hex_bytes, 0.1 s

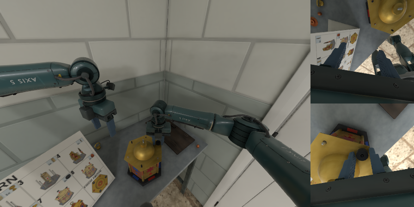R 15 464 367, 0 100 0, 100 0 -5, 30. L -183 285 283, -1 100 0, 89 1 -46, 68. Base. Camera 618, 0 53 85, 100 0 0

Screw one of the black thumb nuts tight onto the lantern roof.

7FD8088007F57F5540B9F80080080080080080061C800800800
